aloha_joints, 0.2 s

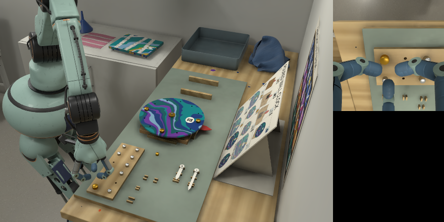R joints 44 32 97 9 45 -109, 365 -361 69, 0 0 -100, 50 87 1, 21, tips 0 -19 132, 16 9 132, -16 9 132. Torso joints 265. Base. Camera 820 -978 836, -28 77 -58, 93 36 2
[0.760, 0.564, 1.685, 0.150, 0.790, -1.908, 0.15, 0.000, -0.019, 0.132, 0.016, 0.009, 0.132, -0.016, 0.009, 0.132, 0.265, 0.000, 0.000, 0.000]

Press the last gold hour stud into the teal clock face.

[0.769, 0.583, 1.666, 0.147, 0.787, -1.916, 0.15, 0.000, -0.018, 0.131, 0.016, 0.010, 0.132, -0.016, 0.009, 0.132, 0.265, 0.000, 0.000, 0.000]
